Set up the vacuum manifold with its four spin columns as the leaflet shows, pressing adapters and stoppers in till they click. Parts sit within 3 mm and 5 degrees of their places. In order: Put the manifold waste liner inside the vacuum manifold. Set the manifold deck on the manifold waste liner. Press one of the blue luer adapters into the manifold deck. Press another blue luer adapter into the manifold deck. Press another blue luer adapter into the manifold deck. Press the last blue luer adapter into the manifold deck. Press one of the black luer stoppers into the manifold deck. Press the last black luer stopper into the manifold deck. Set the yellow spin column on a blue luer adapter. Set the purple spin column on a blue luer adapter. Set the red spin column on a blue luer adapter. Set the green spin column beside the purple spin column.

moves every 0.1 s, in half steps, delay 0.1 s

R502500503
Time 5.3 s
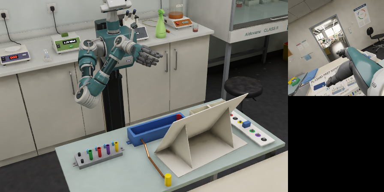C529 R508628579592530473483469406096t515488623i521606624m504606625r487607622l472604602e418685593

hold
Ri501500500r500489501l500498501
Ri502500500m501500500r500458494l502476507
Rm502500500r502437467l506446496
Rm502500500r503452448l507440467
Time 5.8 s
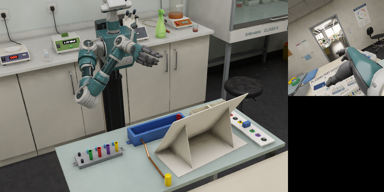C529 R508628579592530473483469406096t515488623i523605624m505606625r488560612l475574609e419685593

Ri501500500l505464455
Rl501491467
Rl500501486
Rr500500498l500501496
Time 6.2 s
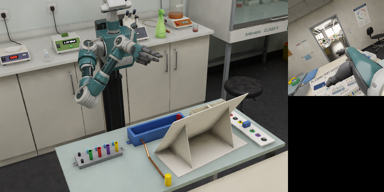C529 R508628579592530473483469406096t515488623i524605624m506606625r490540571l479538564e419685593

Rr500500496l500501497 B500502501
B500508502
B500517504
R506498506 B500526506
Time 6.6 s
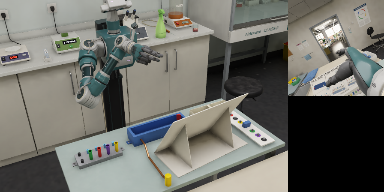C529 R511628580592529474483470406096t515488623i524605624m506606625r490540567l478539560e422685594

B500534508
B499541510
B499547512
B499553513
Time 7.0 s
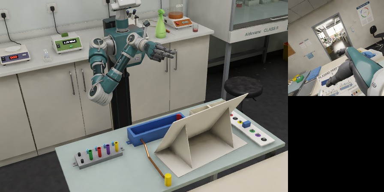C529 R526628589592530476486469406096t515488623i524605624m506606625r490540567l478539560e434685599

B499559514
B499564515
B499567517
B499569517
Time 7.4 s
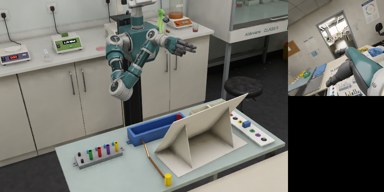C529 R553628604593530480490469405096t515488623i524605624m506606625r490540567l478539560e460685610

B499571518
B499572517
B498572518
B498570517
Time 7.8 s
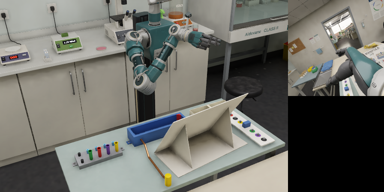C529 R585628623594530485494469405096t515488623i524605624m506606625r490540567l478539560e490685624

B499567517
B499564515
B499560515
B499554513
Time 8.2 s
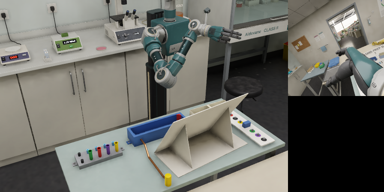C529 R613628643595530489499469405096t515488623i524605624m506606625r490540567l478539560e519685640

B500548512
B500542510
B500535509
B499526507
